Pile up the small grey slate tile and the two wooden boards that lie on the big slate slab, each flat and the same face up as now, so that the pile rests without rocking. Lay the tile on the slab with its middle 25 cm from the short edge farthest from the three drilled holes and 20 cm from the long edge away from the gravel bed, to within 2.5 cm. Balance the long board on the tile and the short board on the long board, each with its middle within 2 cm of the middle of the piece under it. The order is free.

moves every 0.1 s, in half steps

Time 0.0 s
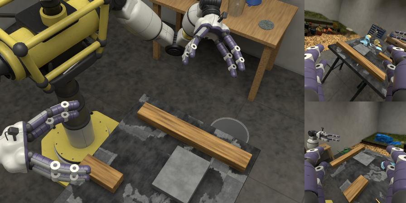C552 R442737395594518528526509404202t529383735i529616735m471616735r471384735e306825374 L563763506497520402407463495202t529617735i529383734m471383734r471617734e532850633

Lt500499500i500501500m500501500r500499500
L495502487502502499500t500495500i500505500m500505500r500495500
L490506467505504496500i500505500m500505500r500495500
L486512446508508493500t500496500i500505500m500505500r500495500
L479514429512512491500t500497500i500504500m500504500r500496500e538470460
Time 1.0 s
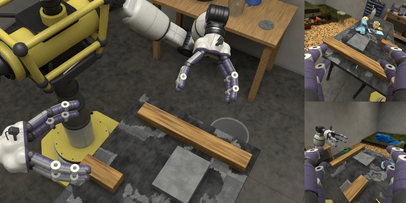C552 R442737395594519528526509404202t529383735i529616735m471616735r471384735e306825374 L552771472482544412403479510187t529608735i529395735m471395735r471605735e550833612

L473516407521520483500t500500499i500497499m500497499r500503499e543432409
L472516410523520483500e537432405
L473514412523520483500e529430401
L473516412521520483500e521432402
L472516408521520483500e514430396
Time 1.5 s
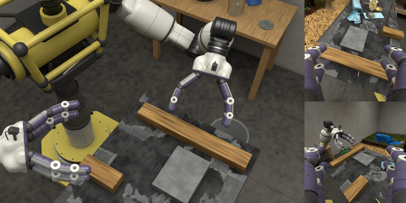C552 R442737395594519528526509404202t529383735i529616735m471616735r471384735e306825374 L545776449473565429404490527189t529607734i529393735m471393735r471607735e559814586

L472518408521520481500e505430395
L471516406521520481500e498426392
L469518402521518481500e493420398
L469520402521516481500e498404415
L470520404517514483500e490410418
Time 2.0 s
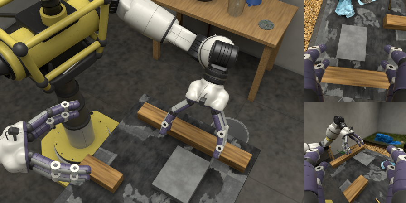C552 R442737395594519528526509404202t529383735i529616735m471616735r471384735e306825374 L537783424472582451411496545189t529608734i529393735m471393735r471607735e559792558

L472522408513512484500e476430413
L475530424510510486500e471460428
L483534451507506489500e477484455
L493526475502502493500
L498512490
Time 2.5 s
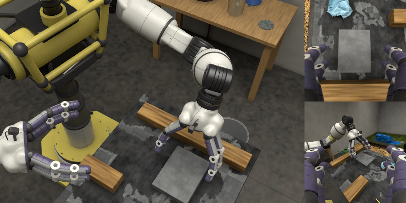C552 R442737395594519528526509404202t529383735i529616735m471616735r471384735e306825374 L532790410474589461415499553189t529608734i529393735m471393735r471607735e552780541

L499502498
hold
Lt500498500i500501500m500501500r500499500
L498506494503500497500t500493500i500510500m500510500r500490500
L493512488511500494500t500494500
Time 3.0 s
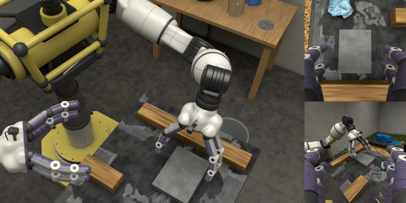C552 R442737395594518528526509404202t529383735i529616735m471616735r471384735e306825374 L532791409476589462415500553178t529602734i529399735m471399735r471601735e552781541

L486520480517500489500i500504500m500504500r500496500e482454458
L484524476524500484500t500499500i500501500m500501500r500499500e477430451
L484526474527500481500t500499500e471416445
L487526477529498480500t500497500e464412443
L490532485527498481500i500504500m500504500r500496500e461424448
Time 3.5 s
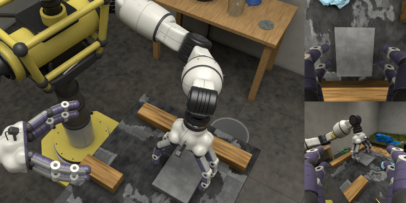C552 R442737395594519528526509404202t529383735i529616735m471616735r471384735e306825374 L529799404489598485415499552171t529599734i529402735m471402735r471598735e544763527

L493534488523500483500t500494501i500511501m500511501r500489501e460442457
L496532495514500486500t500497501i500503501m500503501r500497501e476470477
L499532498t500501500i500496500m500496500r500504500e496498495
L502526499i500494499m500494499r500506499
hold
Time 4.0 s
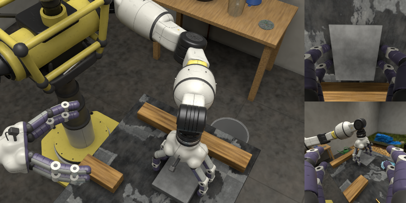C552 R442737395594519528526509404202t529383735i529616735m471616735r471384735e306825374 L529808403497600495415500552168t529597735i529404735m471404735r471596735e539756521

L498498501
hold
hold
hold
Lt500490500i500507500m500507500r500493500
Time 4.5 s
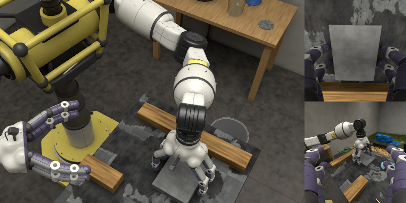C552 R441737395594518528526509404202t529383735i529616735m471616735r471384735e306825374 L528807403497600494415500552168t529597735i529403735m471404735r471596735e539756521

Lt500486500i500511500m500511500r500489500
Li500512500m500512500r500488500
Lt500495500i500512500m500512500r500488500
Lt500509500i500499500m500499500r500488500
Lt500502501i500508501m500508501r500493501
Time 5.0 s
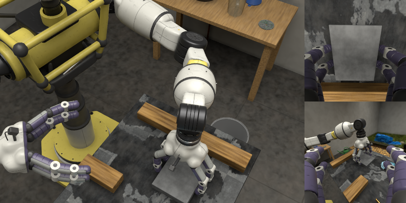C552 R442737395594518528526509404202t529383735i529616735m471616735r471384735e306825374 L528807403497600494415500552152t529590735i529412734m471412734r471585734e539756521

Lt500491501i500521501m500521501r500480501
Lt500479501i500535500m500535500r500467500
Lt500482500i500536499m500536499r500464499
hold
Li500534499
Lm500534499
L498496501
L498486501
L498472501
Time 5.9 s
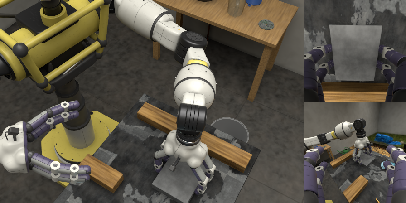C552 R442737395594518528526509404202t529383735i529616735m471616735r471384735e306825374 L529807403497600494415500552144t529585735i529416735m471416735r471585735e539756521

L496452501e497460497
L495430504500498500500e498436501
Re500502500 L490418508500490500500e500428504
Re499502498 L485410512500480500500e504430511
Re502500499 L479422517498472501500e508444516
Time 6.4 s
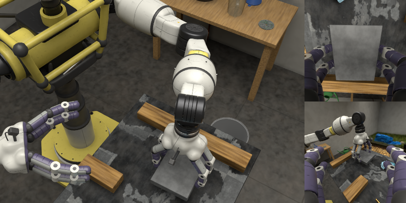C552 R442737395594518528526509404202t529383735i529616735m471616735r471384735e306825374 L527795404498600494411501545144t529585736i529416735m471416735r471585735e539744522

L471436524499468503500e510442520
L466458528501466502500e510448522
L468468527501466502500e512468519
Re497498503 L464472529501466504500e512490515
L466476528501468504500e506490511
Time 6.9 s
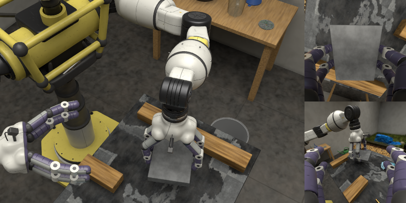C552 R442737395594518528527509404202t529383735i529616735m471616735r471384735e306825375 L518786411501600492401502512144t529585735i529416735m471416735r471585735e543735528

L465484526501468504500e506488511
L465484526501466504500e505472513
L466482528501466504500e507470519
L466484528501466504500e506478515
L466492528501468504500e504486509
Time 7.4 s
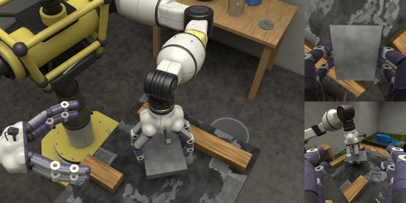C552 R442737395594518528526509404202t529383735i529616735m471616735r471384735e306825375 L509786418503600492402501478144t529585735i529416735m471416735r471585735e546730533

L466498528503468503500e503494507
L464500529501466504500e505498507
L465506526501468504500e505500507
L472520521501470502500e503506501
L479530517503474501500e505516502
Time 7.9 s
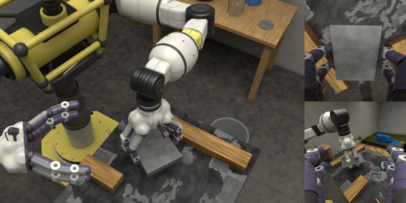C552 R442737395594518528526509404202t529383735i529616735m471616735r471384735e306825374 L500792425505600493415500447144t529585735i529416735m471416735r471585735e548731535

L487538511503484503500e504518500
L492538507501494504500e504520500
L497532503e504520500
L498520501e505518502
L498506501e503508501
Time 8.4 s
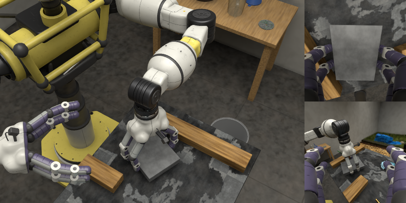C552 R442737395594518528526509404202t529383735i529616735m471616735r471384735e306825374 L498805427504600494420500441144t529585735i529416735m471416735r471585735e549738535

L498500501500500500500e501498502
Le500498500
Le501498502
Le502496506
Le501496504
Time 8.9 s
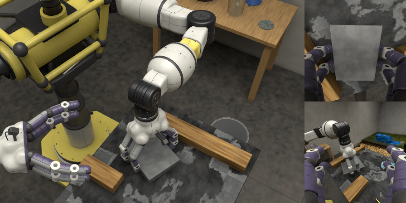C552 R442737395594519528526509404202t529383735i529616735m471616735r471384735e306825374 L498807427505600495420501441144t529586735i529416735m471417735r471586735e549739534

Le501494502
Le501494502
L498500501t500489501i500524500m500524500r500475500e501492504
Lt500496501i500507501m500507501r500493501
Lt500501500i500499500m500499500r500501500
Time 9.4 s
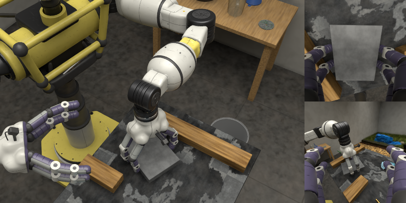C552 R442737395594518528527509404202t529383735i529616735m471616735r471384735e306825374 L498807427505600494420501441145t529586736i529416735m471416735r471586735e549738535

Lt500503500i500497500m500497500r500503500
Lt500506500i500495500m500495500r500505500
L501502502t500515499i500484500m500484500r500516500
Lr500512500
Li500491499m500491499
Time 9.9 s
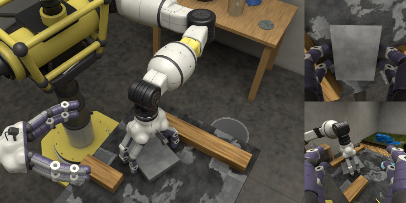C552 R442737395594518528526509404202t529383735i529616735m471616735r471384735e306825374 L498807427504600494420500441175t529601735i529400735m471400735r471600735e549738535

Li500499499m500499499
Lt500499500
hold
hold
L500494500
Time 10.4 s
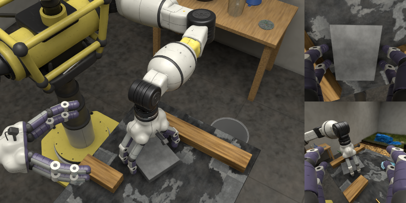C552 R442737395594518528526509404202t529383735i529616735m471616735r471384735e306825374 L498807427504600494420500441176t529601735i529399734m471400734r471601735e549738535

L500474500
L498450501
L498424501497498497500
L500420500496496495500
L501448502498496494500
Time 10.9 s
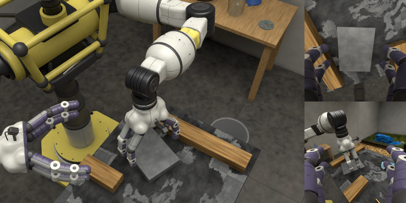C552 R441737395594518528527509404202t529383735i529616735m471616735r471384735e306825374 L498791427507599492421500439176t529601735i529399734m471399734r471601735e548730535

L500486500499498498500
hold
hold
L501456504496496495500t500493500i500508500m500508500r500494500
L505412507489492489500t500488500i500513500m500513500r500489500
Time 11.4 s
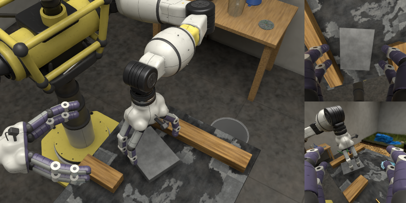C552 R442737395594518528526509404202t529383735i529616735m471616735r471384735e306825374 L498785427510599490422501437167t529597735i529404734m471404734r471597735e547727536

L509390514486488486500i500513500m500513500r500489500
L520400520487488483500t500493500i500513500m500513500r500489500
L538418526487488483500t500496500i500513500m500513500r500489500
L551430538485486484500t500495500i500513500m500513500r500489500e513434563
L570450550485486482500t500493500i500513500m500513500r500489500e519430585
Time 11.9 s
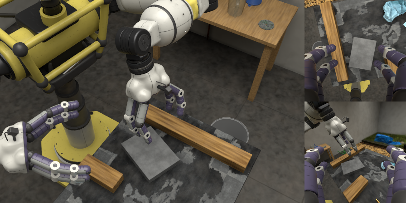C552 R441737395594518528527509404202t529383735i529616735m471616735r471384735e306826375 L509761434527594477431502427134t529585735i529425734m471425734r471579735e548709547

L579470556487486483500t500491500i500506500m500506500r500488500e529456587
L582496559487486483500t500490500i500505500m500505500r500495500e538490584
L581516557485486484500t500490500r500495500e539504579
L566546550488488485500t500491500r500496500
L553570538490488485500t500498500i500509500m500509500r500490500
